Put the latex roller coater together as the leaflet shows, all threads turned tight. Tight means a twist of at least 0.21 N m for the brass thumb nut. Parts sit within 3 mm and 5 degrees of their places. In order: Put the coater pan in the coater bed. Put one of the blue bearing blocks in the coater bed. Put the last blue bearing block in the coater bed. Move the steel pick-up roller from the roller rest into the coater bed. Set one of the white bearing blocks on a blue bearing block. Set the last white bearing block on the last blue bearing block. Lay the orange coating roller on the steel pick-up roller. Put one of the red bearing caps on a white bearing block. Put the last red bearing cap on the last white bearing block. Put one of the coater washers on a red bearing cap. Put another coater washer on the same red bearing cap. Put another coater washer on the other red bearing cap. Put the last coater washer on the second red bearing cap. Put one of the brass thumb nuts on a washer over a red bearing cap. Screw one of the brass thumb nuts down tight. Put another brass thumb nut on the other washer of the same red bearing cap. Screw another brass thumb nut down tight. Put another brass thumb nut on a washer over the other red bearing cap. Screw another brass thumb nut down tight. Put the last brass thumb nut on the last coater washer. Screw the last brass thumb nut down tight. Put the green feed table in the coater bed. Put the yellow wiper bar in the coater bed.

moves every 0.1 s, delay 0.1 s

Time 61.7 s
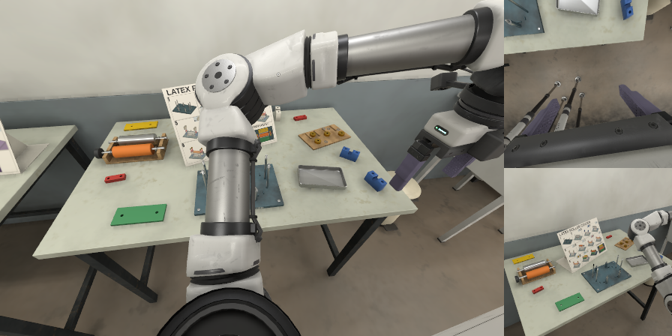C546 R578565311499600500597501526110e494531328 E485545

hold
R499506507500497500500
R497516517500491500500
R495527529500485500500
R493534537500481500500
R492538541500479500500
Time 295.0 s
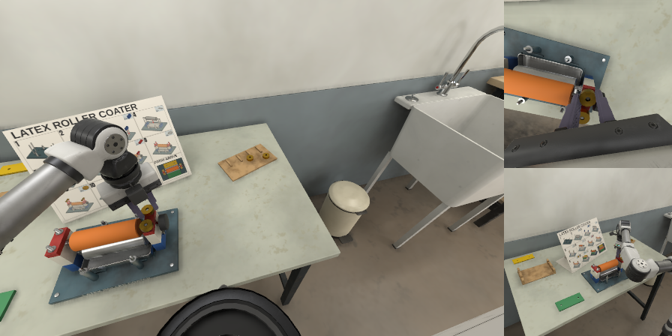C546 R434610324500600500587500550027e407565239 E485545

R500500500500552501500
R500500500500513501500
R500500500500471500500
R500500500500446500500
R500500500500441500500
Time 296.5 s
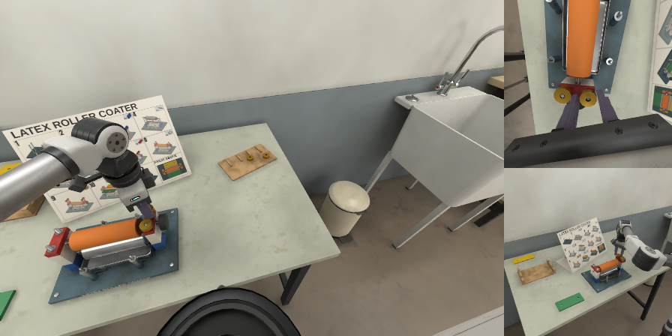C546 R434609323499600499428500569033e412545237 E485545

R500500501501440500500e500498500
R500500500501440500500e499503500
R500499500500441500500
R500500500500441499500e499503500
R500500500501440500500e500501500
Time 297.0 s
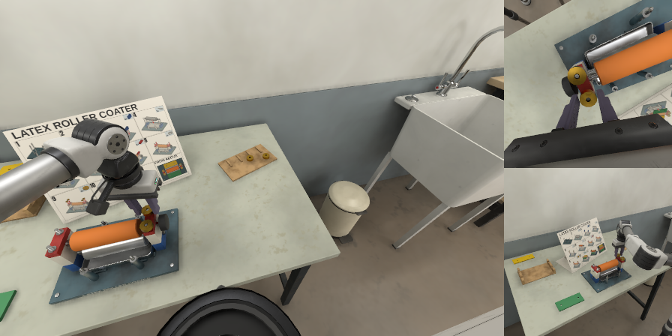C546 R434610324499600499404499473033e412545237 E485545

R500500500501440500500e500500499
R500499500501440500500e500501500
R500500500500440500500
R500501500500440500500e500500500
R499500500500441500500e499502500
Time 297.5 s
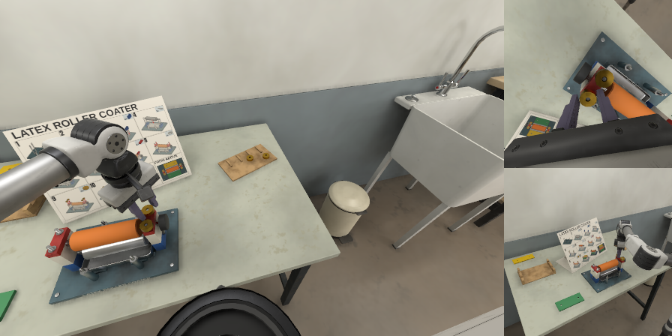C546 R434610323499600499476499403033e412544237 E485545

R500500500501441500500e500501499
R500500500501440500485e499503499
R500500500500440500500
R500500500500444500500
R500500500500463500500
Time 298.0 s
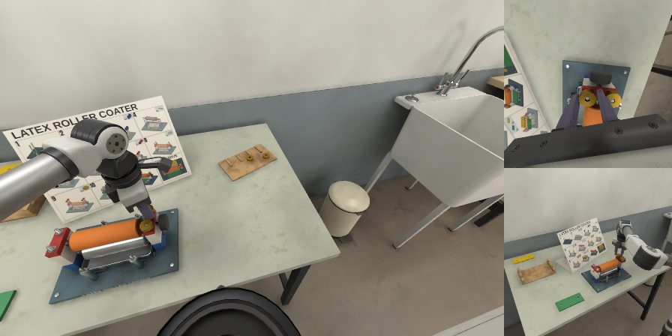C546 R434610324500600499571500430031e412543237 E485545

hold
hold
hold
hold
hold
R500500500500523500500e496511499
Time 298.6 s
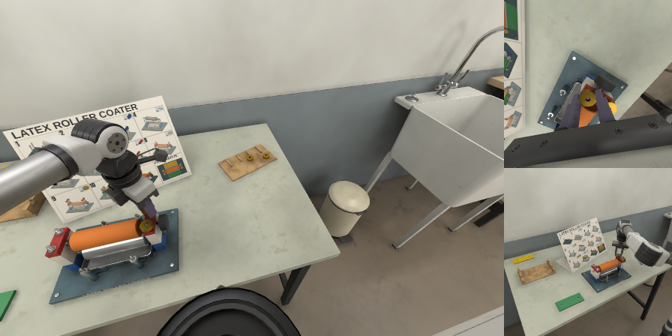C546 R434610323500600499585500447027e413541237 E485545

R500500500500546500500
R500500500500559500500
R500500500500560500500
R500500500499560500500e493522502
R500500500499559500500
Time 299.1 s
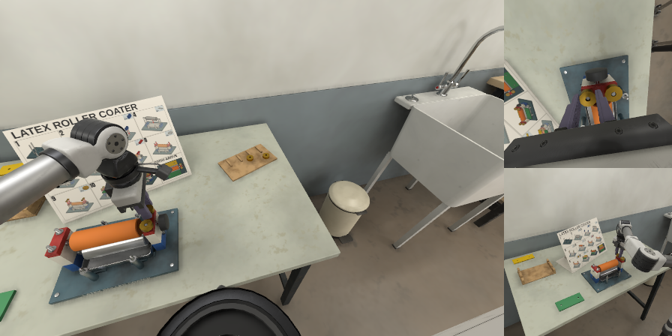C546 R434610324499600500509500400027e410551237 E485545

R500500499499559500500
R500500499499560500500
R500500499499560500500
R500500499499560500500
R500500499499560500500
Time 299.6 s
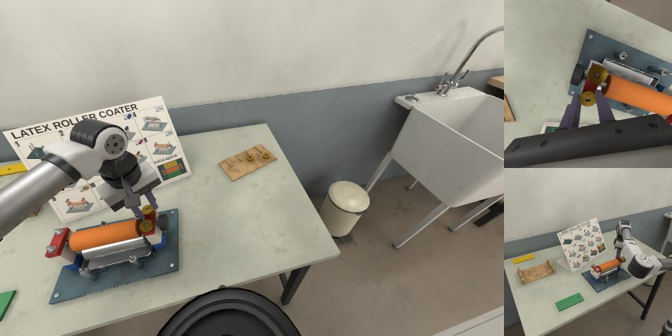C546 R434610324500600500419500442027e408559238 E485545

R500500499499560501500e497517503
R500500499499559501500
R500500499499559501500e499508504
R500500499499560501500e501492500
R500500499499560501500
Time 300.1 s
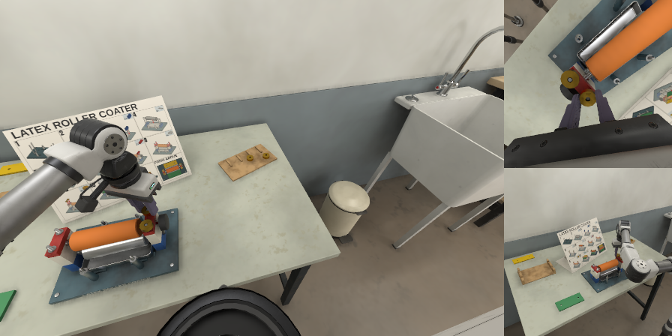C546 R434610324500600500409500541027e407564239 E485545

R500500499499560501500
R500500499499560501500e500499501
R500500499499560501500e501492500
R500500499500560501500
R500500499500560501500
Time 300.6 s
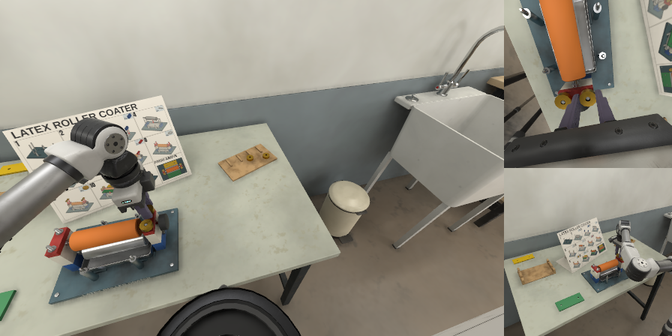C546 R434610324500600499479501598027e407563239 E485545

R500500499499560501500e500499501
R500500499499559500500e501491499
R500500499499559500500
R500500499499560500500
R500500499499560500510
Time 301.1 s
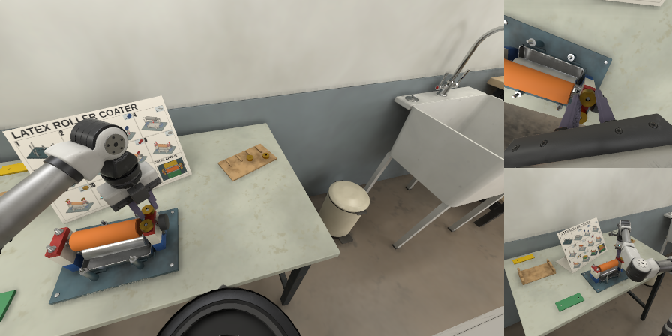C546 R434610323500600500581500559027e407565239 E485545

R500500499499560500506
R500500499499552501500
R500500500500514501500e501491499
R500500501500471500500e503473495
R500500500500446500500
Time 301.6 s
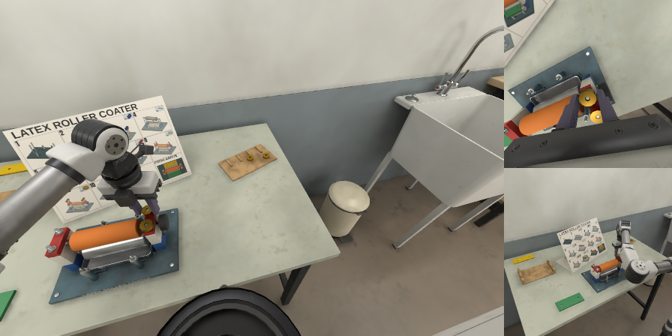C546 R434610323499600499598501518033e407564239 E485545

R500500500500440500500
R500500500501440500500
R499500501501440500500
R500500500501440500500
R500500500501440500500
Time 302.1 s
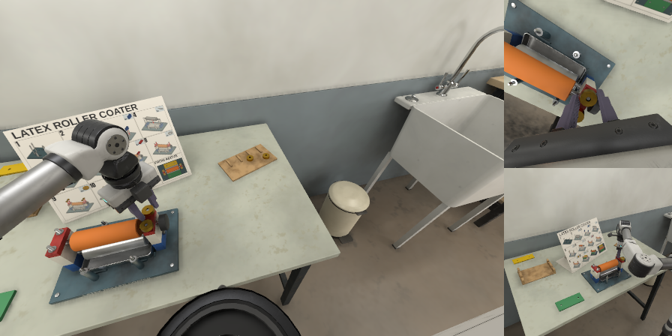C546 R434610324499600499533501594033e409555238 E485545

R500500500500440499500e503489499
R500500500500440499500
R500500500501441500500
R500499500501441501500
R500499500501440500500
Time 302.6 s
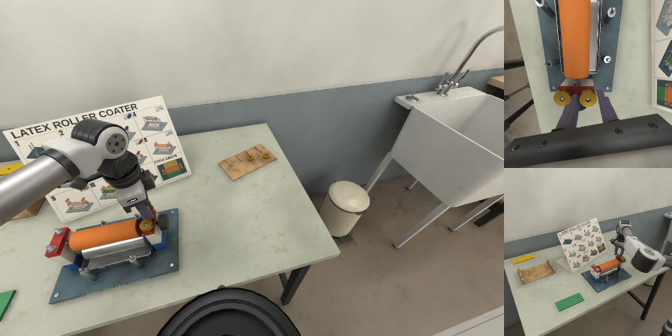C546 R434610323499600499444500583033e410549237 E485545

R500500500501440499500e504489500
R500500500501440500500e501496500
R500500500500441500500e498505501
R500500500500441500500
R500500500501440500500e499505500
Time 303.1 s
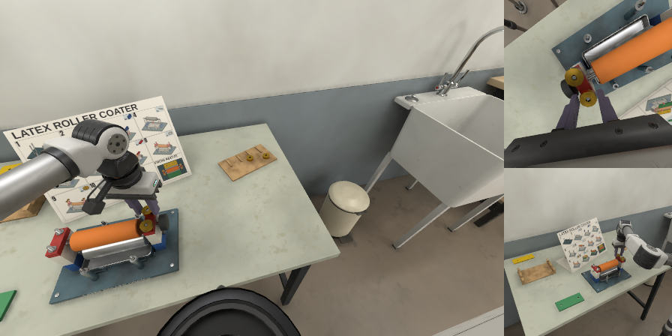C546 R434610323500600499402499483033e412545237 E485545

R500499500501440500500e499502499
R500500500501440500500e500499500
R500500500500440500500e500500501
R500501500500440500500
R500500500501440500500e499504500
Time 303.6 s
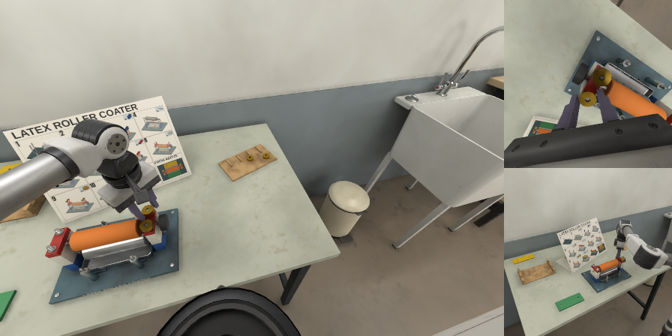C546 R434610323499600499466499406033e412545237 E485545

R500499500501440500500e499502499
R500500500501441499500e500500499
R500500500500441500485e500500501
R500500500500440500500
R500500500500444500500
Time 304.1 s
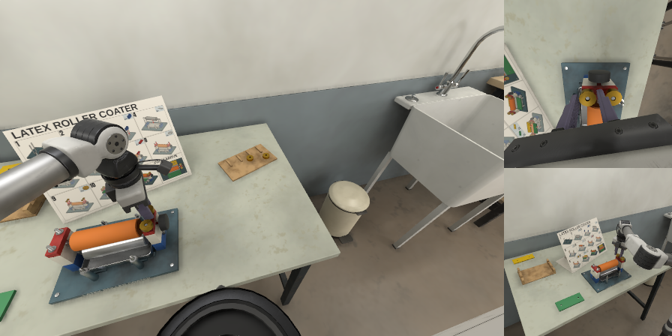C546 R434610324499600499564500423030e412545237 E485545

R500500499500463500500
hold
hold
R500500500500500500500
hold
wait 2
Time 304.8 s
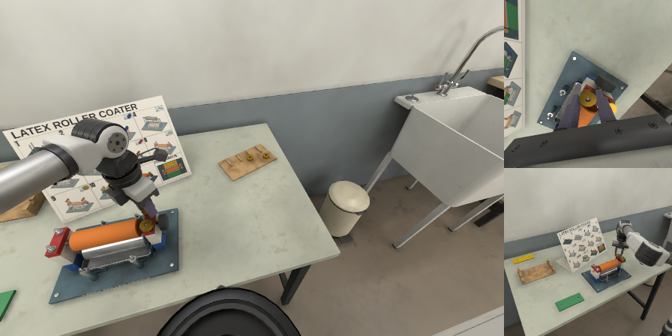C546 R434610324499600499586500448029e413541237 E485545

R500500499500524500500e495513499
R500500499500547500500
R500500499499559500500
R500501499499559500500
R500501499499560500500
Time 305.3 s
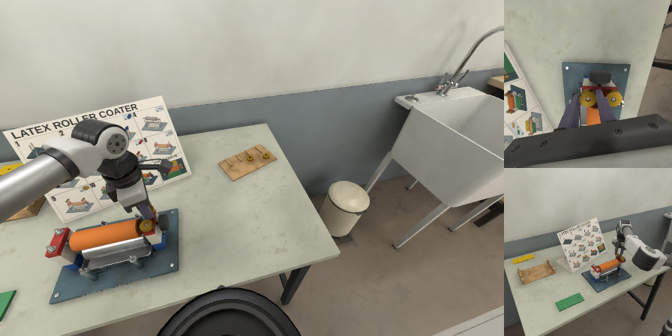C546 R434610324499600499530500405029e410549237 E485545

R500501499499560500500
R500501499499560500500e495520502
R500501499499559500500
R500501499499560500500
R500501499499560500500
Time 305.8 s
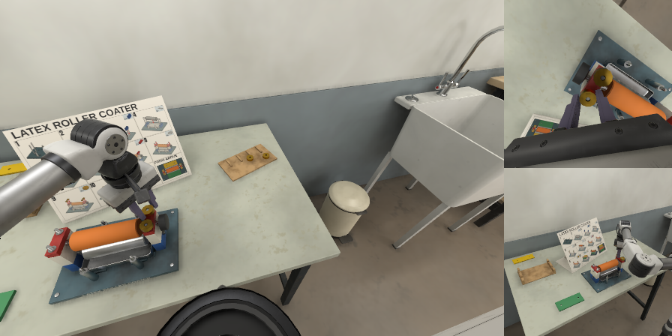C546 R434610324500600500433500426029e408558238 E485545

R500501499499560501500
R500501499499560501500
R500501499499560501500e498514505
R500501499499560500500
R500501499499560501500e500500501
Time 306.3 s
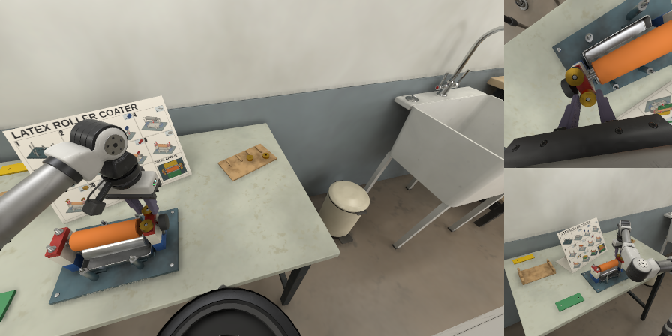C546 R434610324500600500402500521029e407565239 E485545

R500501499499560501500e501494501
R500501499499560501500
R500501499499560501500e500503503
R500501499499560500500e501493500
R500501499499560500500
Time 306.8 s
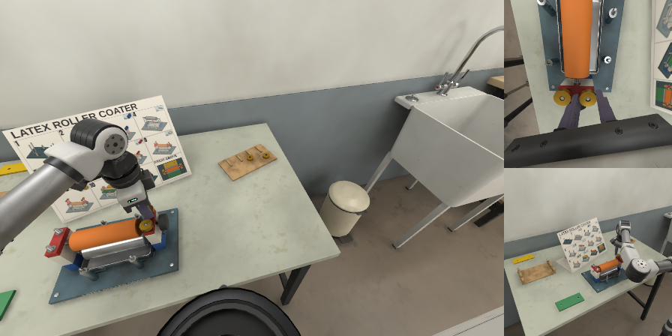C546 R434610324500600500470500595029e407564239 E485545

R500501499499559500500
R500501499499559500500e499506501
R500501499499560500500e501493500
R500501499499560501500
R500501499499560501500
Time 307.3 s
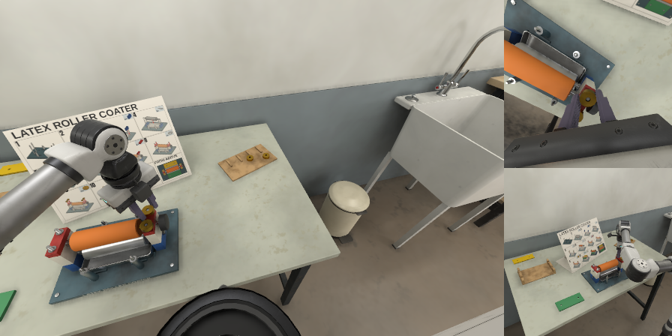C546 R434610324500600500567500574029e407564239 E485545

R500501499499560501510
R500501499499560500504
R500501499499552501500
R500501499499514501500
R500500500499471500500
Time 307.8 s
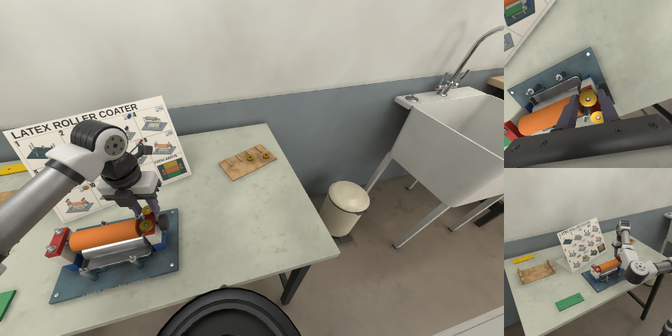C546 R434610323499600500600501499035e407568240 E485545

R500500500500446500500
R500500500500440500500
R500500500500440500500
R500499500501440500500
R500500500501440500500
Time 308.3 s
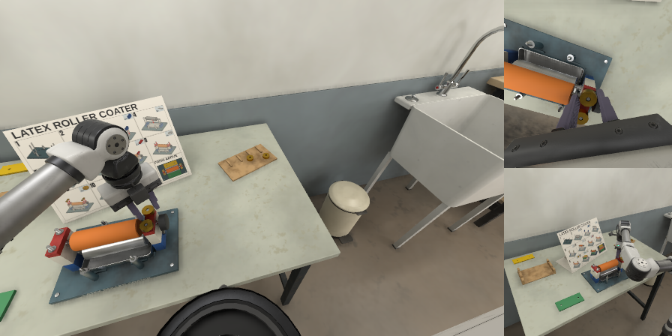C546 R434610323499600499552501585033e407562239 E485545

R500500500501440500500
R500500500500440500500
R500500500500441500500
R500500500501441500500
R500500500501440500500
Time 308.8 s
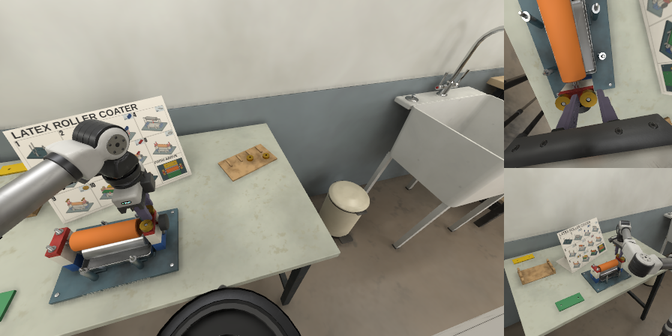C546 R434610323499600499453500588033e409555238 E485545

R500500500501440500500
R500500500501440500500
R500500500501441500500
R500500500501441500500
R500500500501440500500e502495500
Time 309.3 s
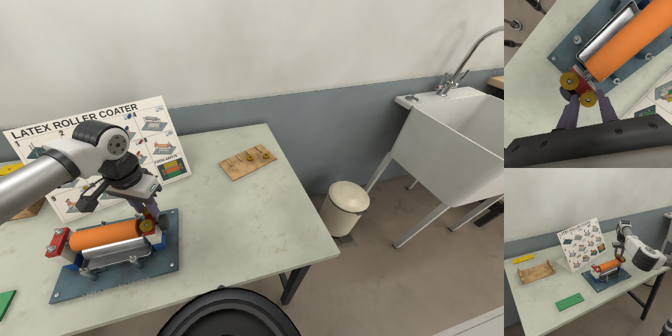C546 R434610323499600499400499504033e411546237 E485545

R500499500501440499500
R500500500500440499500e499502501
R500500500500440500500e499501501
R501500501500441500500
R500500500501441500500e500501500
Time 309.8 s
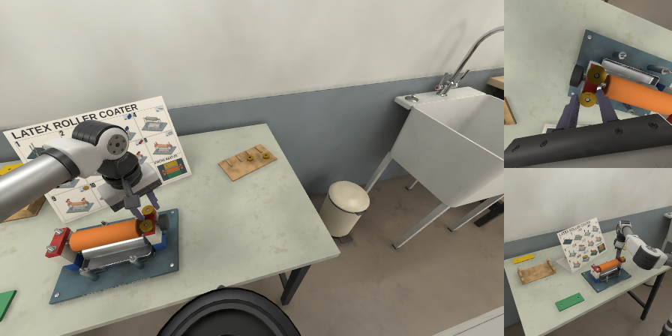C546 R434611323500600499447499415033e412545237 E485545

R499500500501440500500e500501499
R500501500500440500500e499503501
R500500500500440500500e500501501
R500500500500440500485
R500500500501440500500
